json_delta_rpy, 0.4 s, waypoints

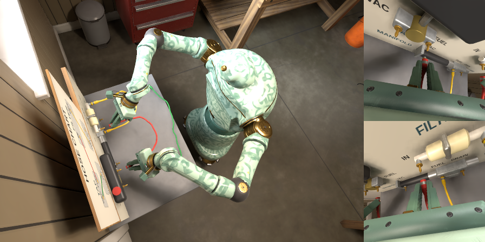R 721 -56 206, 67 20 -72, 1 -97 -26, 12. L 720 143 172, 67 -31 -67, 0 -91 41, 12. Base. Camera 706 325 1134, -27 -27 -93, -89 43 13

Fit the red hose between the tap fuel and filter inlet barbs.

{"right": {"position": {"x": 3.4, "y": 0.1, "z": -0.3}, "rotation": {"roll": -0.1, "pitch": -0.2, "yaw": -0.2}, "grip": 0.00}, "left": {"position": {"x": 3.1, "y": -0.1, "z": 1.2}, "rotation": {"roll": 0.0, "pitch": -0.2, "yaw": 0.1}, "grip": 0.00}, "base": {"forward": 0.1, "left": 0.1, "turn_left": 0.0}}
